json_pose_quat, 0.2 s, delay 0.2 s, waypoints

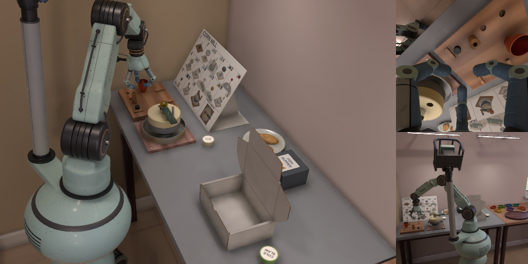R 416 349 134, 2 0 -100, 100 8 2, 40, tips 0 -28 133, 25 14 132, -24 14 133. Base. Camera -474 -962 1082, 55 58 -60, 74 -67 3
{"arm": {"position": [0.416, 0.349, 0.134], "rotation": [0.007, 0.679, 0.734, 0.006], "gripper": 0.040, "thumb": [0.000, -0.028, 0.133], "index": [0.025, 0.014, 0.132], "middle": [-0.024, 0.014, 0.133]}, "base": [0.000, 0.000, 0.000]}

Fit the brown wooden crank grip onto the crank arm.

{"arm": {"position": [0.419, 0.386, 0.116], "rotation": [0.006, 0.470, 0.883, 0.006], "thumb": [0.000, -0.028, 0.132], "index": [0.024, 0.014, 0.132], "middle": [-0.024, 0.015, 0.133]}}
